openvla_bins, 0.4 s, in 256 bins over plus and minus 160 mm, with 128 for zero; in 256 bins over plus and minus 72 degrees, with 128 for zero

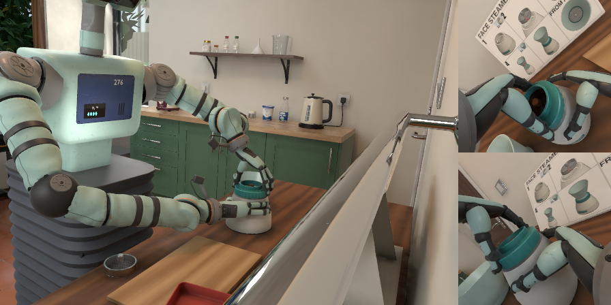R 52 136 982, 39 -6 92, 91 14 -38, 81, tips 13 -13 102, 19 94 101, 4 99 99. L 61 100 983, -8 97 21, -93 -15 33, 81, tips 7 10 103, 17 -87 105, 2 -84 105. Base. Camera 417, 6 -97 -22

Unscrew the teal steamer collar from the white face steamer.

128 128 128 128 128 128 255 128 128 128 128 128 128 128 128 128 129 128 127 130 86 118 215 129 128 128 128 128 128 128 128 128 128 128 128
